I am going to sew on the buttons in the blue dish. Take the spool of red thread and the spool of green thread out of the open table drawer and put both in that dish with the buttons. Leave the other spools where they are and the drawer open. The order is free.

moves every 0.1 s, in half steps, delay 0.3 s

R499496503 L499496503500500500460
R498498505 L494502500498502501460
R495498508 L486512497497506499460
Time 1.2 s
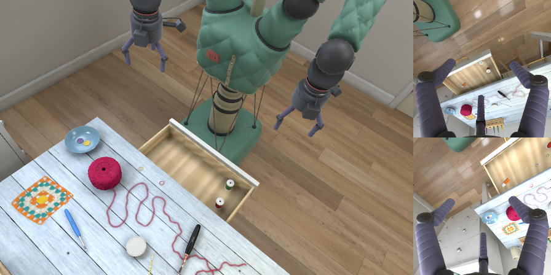C554 R475643416500600500579500438102e488551497 L582652376500600500579500438102e614542442

R488498518 L473528491493514498500
R480496525 L459544484489522498500
R473496534 L443562475481536496460
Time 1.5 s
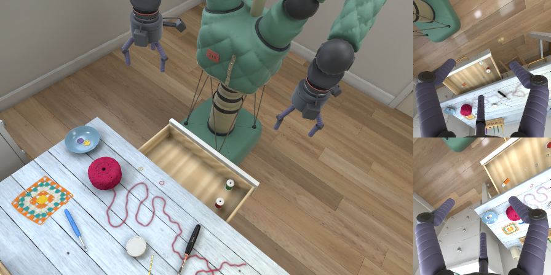C554 R475643416500600500579500438102e488551497 L582652376500600500578500438102e614542441

R467496543 L431578467474548495465
R462498551 L423588463470560494500
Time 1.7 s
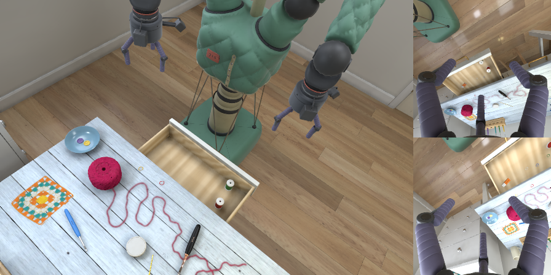C554 R474643417500600500579500438102e488551499 L580655375500600498576499435091e612544439

R453498557 L425592462466566494500
R451496562 L426590464464570495500
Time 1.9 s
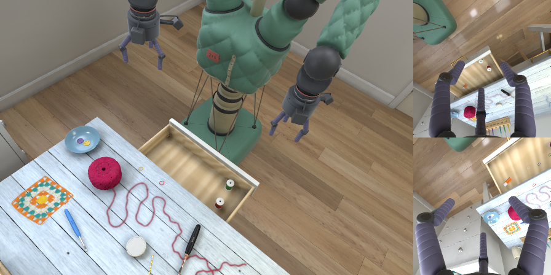C554 R471643420500600500579500438102e487550501 L575660373501600494569495428053e609546435

R446496566 L431590465463572493500
R446496566 L433588466464570495500
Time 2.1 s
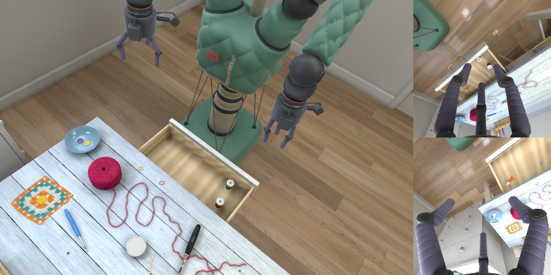C554 R468643423500600500579500438102e485549504 L570668369501599486556487418048e606550431

R446498566 L438588468466570494500
R447498563 L440588467466568494500
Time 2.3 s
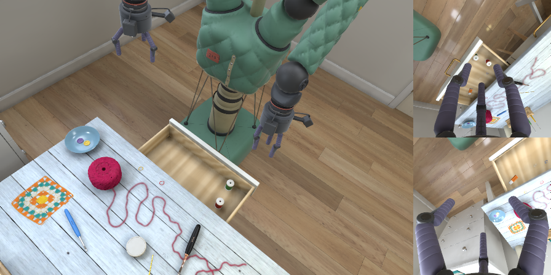C554 R464643428500600500579500438102e484548508 L564675366500597476540478411048e602554427

R451498562 L445592468466568494500
R452496559 L449598468466566496500
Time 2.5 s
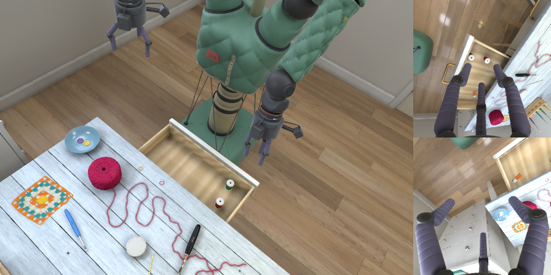C554 R460643433500600500579500438102e482547512 L559682363496594467522469407048e599559424

R455496556 L453606467466566496500
R460496552 L457608467470560494500
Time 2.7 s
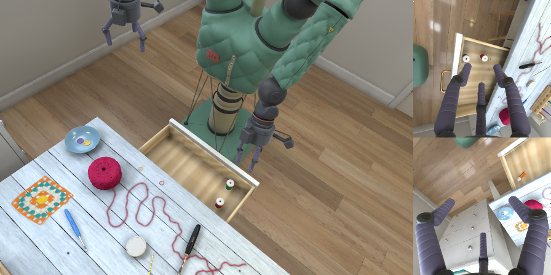C554 R456643438500600500579500438102e481546515 L554690360491591460504460408048e597566422

R464498546 L468602472474550495500
R470498539 L476586477481536496500
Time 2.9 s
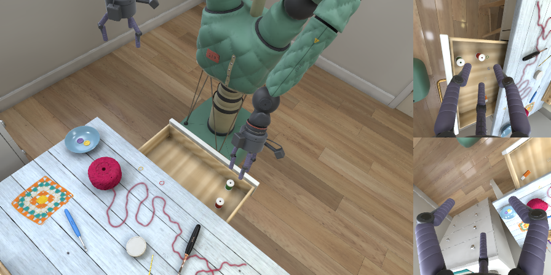C554 R452643443500600500579500438102e480545518 L550698357485588454487452413048e595576422

R479498530 L486564482487522499500
R486496520 L493542488
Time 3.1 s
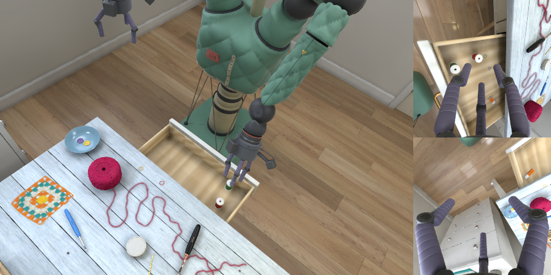C554 R449643446500600500579500438102e479545521 L546707354478584451472446420048e594586422

L497522493
hold
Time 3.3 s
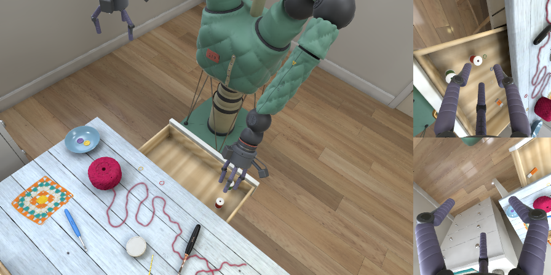C554 R446643449500600500579500438102e479545523 L544714353474582449464443426048e593594423

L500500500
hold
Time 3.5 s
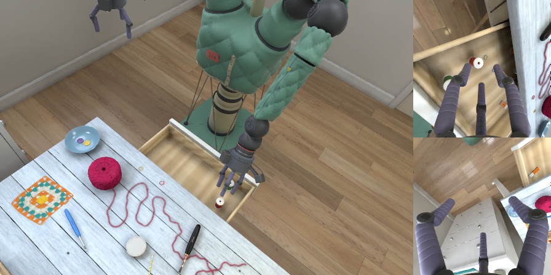C554 R445643451500600500579500438102e479545523 L544718352472581448462442428048e593598424

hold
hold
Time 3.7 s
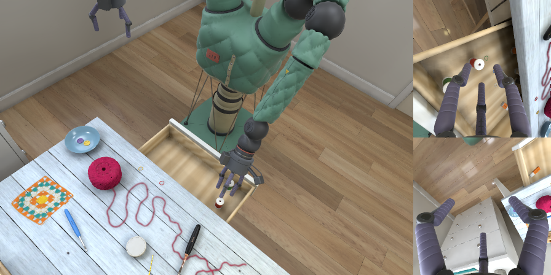C554 R445643451500600500579500438102e479545523 L544718351472581448462441429048e593599424

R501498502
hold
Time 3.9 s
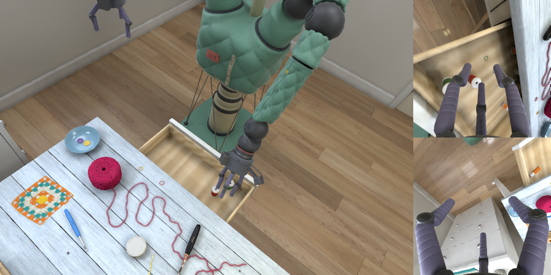C554 R445643451500600500579500438102e479545523 L544719351472581448462441429048e593599424

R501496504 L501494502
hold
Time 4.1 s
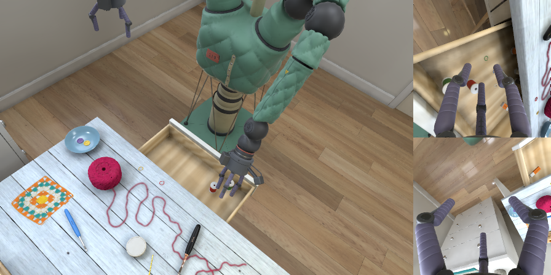C554 R445643451500600500579500438102e479545523 L544719351472581448462441429048e593599424

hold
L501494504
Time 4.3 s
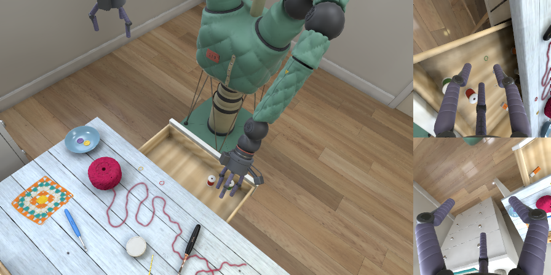C554 R445643451500600500579500438102e479545523 L544719351472581448462441429048e593599424

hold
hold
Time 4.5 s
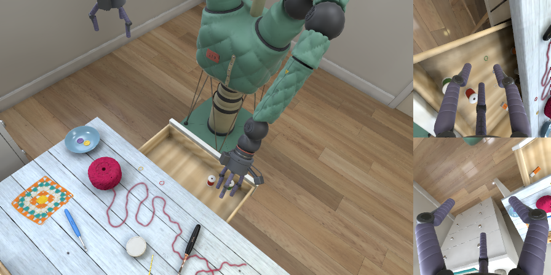C554 R445643451500600500579500438102e479545524 L544718351472581448462441429048e593598424

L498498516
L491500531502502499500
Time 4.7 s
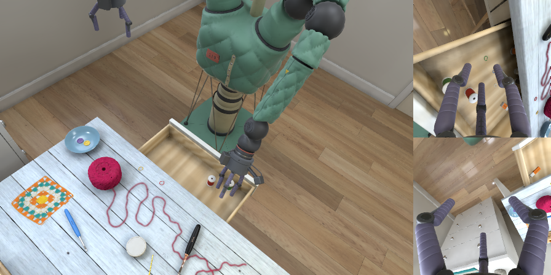C554 R445643451500600500579500438102e479545524 L544718351472581448462441429048e593598424

L481502555506508498500
L474502570509516495500
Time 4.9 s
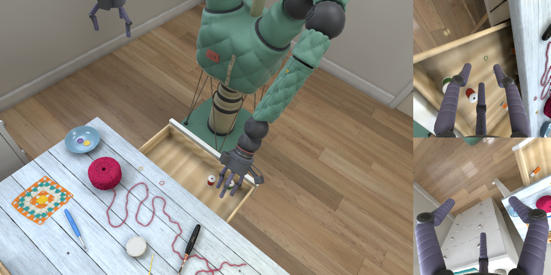C554 R445643451500600500579500438102e479545524 L544718351472581448462441429048e593598425

L469506581512526491500
L467512581513530490500
